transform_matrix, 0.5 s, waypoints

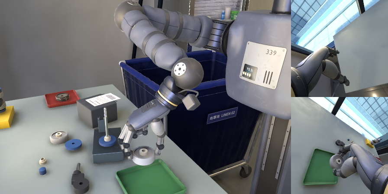R 495 -27 93, 0 0 -100, 91 -41 0, 53, tips 15 13 124, 24 80 125, 7 80 125, -10 40 59, -21 40 54. L 466 364 229, 0 0 -100, -100 0 0, 96, tips 15 12 123, 21 -106 124, 4 -106 125, -13 -107 122, -28 -104 102. Base. Camera 764 430 465, -48 -79 -39, -85 52 -1
right matrix: 0.406 0.914 0.001 0.495 0.914 -0.406 -0.005 -0.027 -0.004 0.003 -1.000 0.093; gripper: 0.053; thumb: 0.015 0.013 0.124; index: 0.024 0.080 0.125; middle: 0.007 0.080 0.125; ring: -0.010 0.040 0.059; little: -0.021 0.040 0.054
left matrix: 0.001 -1.000 -0.001 0.466 -1.000 -0.001 -0.001 0.364 0.001 0.001 -1.000 0.229; gripper: 0.096; thumb: 0.015 0.012 0.123; index: 0.021 -0.106 0.124; middle: 0.004 -0.106 0.125; ring: -0.013 -0.107 0.122; little: -0.028 -0.104 0.102
base: 0.000 0.000 0.000

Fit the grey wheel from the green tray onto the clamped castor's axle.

right matrix: 0.167 0.986 0.003 0.513 0.986 -0.167 -0.004 -0.122 -0.003 0.004 -1.000 0.162; gripper: 0.038; thumb: 0.015 0.029 0.122; index: 0.023 0.072 0.124; middle: 0.007 0.073 0.123; ring: -0.010 0.042 0.056; little: -0.021 0.041 0.052
left matrix: 0.001 -1.000 0.000 0.466 -1.000 -0.001 0.000 0.363 0.000 0.000 -1.000 0.229
